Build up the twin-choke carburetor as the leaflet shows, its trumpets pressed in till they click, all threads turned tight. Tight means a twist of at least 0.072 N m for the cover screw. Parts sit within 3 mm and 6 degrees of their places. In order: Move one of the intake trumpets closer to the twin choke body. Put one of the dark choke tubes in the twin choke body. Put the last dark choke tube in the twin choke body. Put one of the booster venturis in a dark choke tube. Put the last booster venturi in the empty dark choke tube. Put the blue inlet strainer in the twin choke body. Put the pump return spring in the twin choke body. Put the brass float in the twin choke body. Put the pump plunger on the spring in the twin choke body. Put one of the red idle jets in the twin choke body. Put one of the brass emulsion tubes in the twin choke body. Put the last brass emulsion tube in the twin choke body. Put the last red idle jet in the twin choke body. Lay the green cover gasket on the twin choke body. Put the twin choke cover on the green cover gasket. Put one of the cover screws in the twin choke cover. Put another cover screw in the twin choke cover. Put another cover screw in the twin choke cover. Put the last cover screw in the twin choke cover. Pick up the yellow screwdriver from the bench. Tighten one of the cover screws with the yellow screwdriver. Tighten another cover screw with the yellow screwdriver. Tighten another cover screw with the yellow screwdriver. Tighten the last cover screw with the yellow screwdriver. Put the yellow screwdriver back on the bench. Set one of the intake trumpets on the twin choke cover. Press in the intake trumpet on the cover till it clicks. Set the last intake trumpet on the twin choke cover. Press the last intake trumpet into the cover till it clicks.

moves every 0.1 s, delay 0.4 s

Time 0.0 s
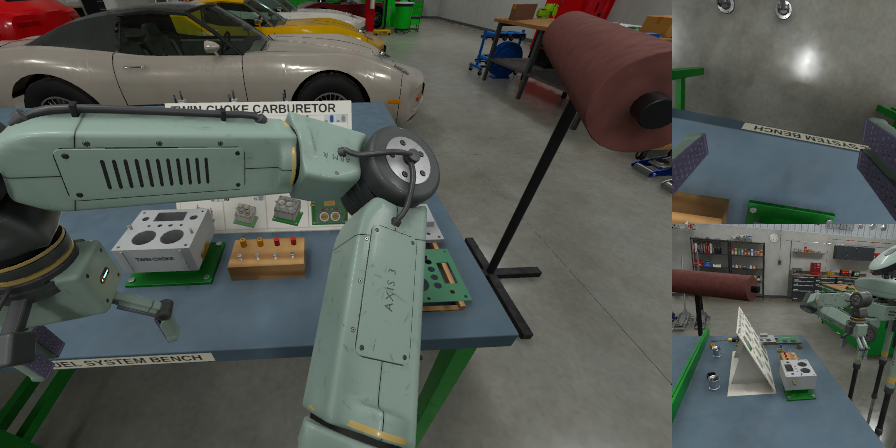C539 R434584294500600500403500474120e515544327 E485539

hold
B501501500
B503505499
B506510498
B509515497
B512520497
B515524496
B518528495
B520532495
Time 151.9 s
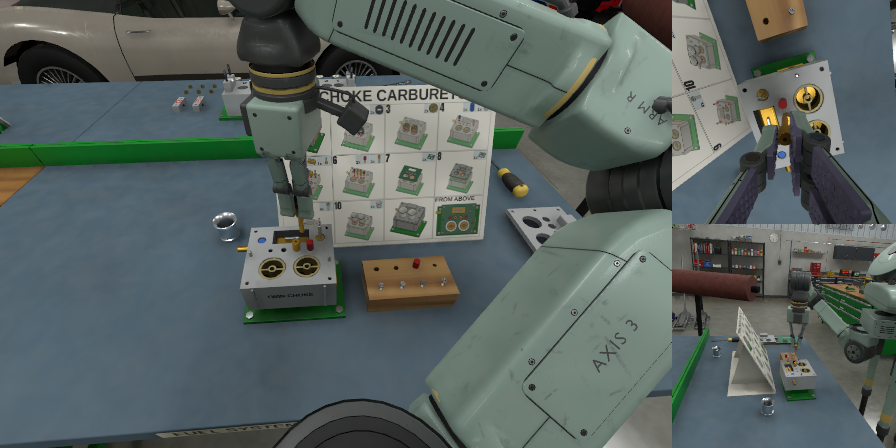C545 R484564326500600500481500402010e563533299 E513545

R501506500
hold
hold
R500501500
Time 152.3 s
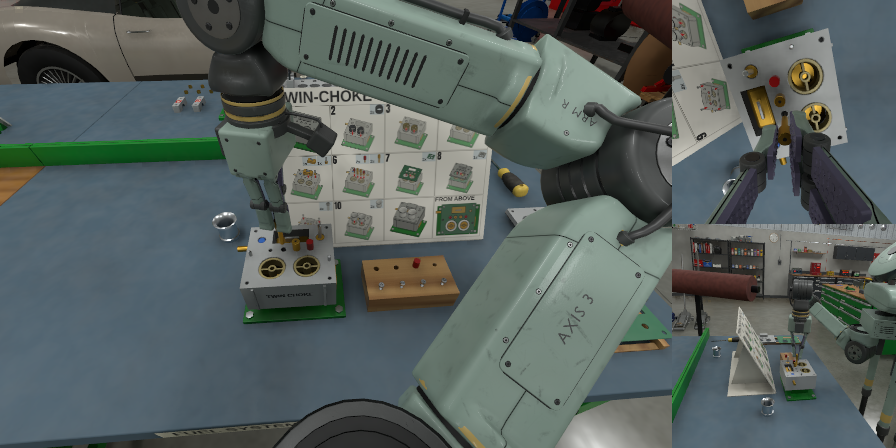C545 R479571326500600500481500402010e562536302 E513545

R500502500
R500503500
R500505500
R500507500
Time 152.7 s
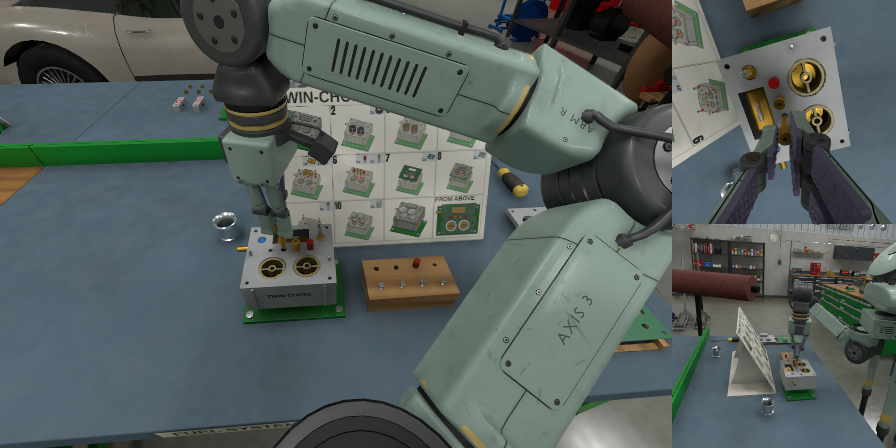C545 R479573326500600500481500402010e563536302 E513545

R500507500
R500507500
R500507500
R500508500
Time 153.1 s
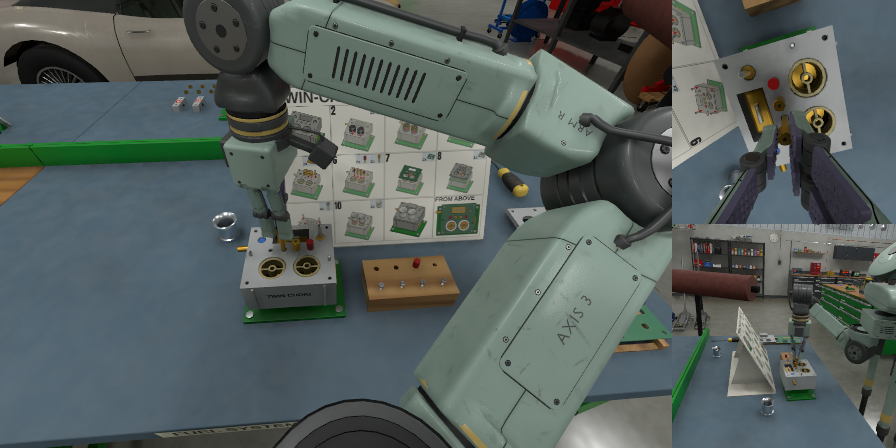C545 R479575326500600500481500402010e563537303 E513545

R500508500
R500507500
R500507500
R500507500
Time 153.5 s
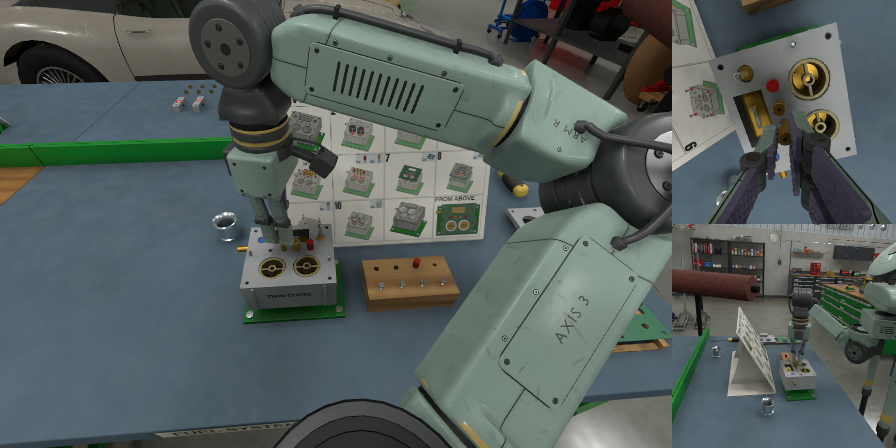C545 R479578326500600500481500402010e564539303 E513545

R501505500e501499498
R501503500
R500501500
hold
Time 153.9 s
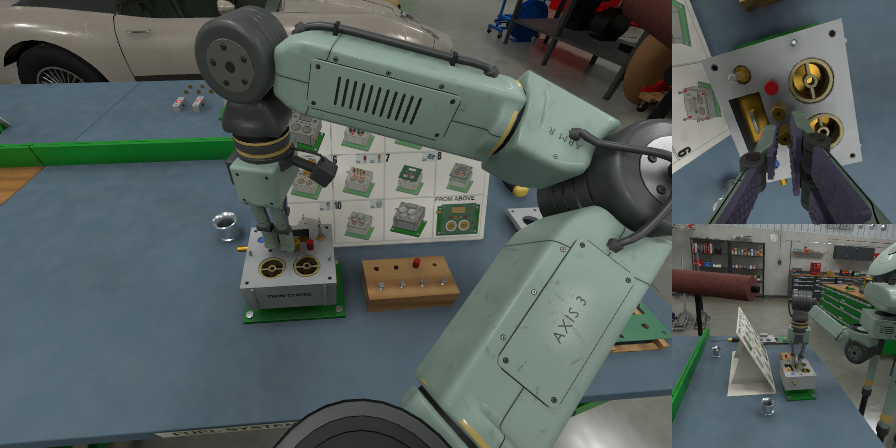C545 R479581326500600500481500402010e564540304 E513545

hold
R500500500500500500510
hold
hold
hold
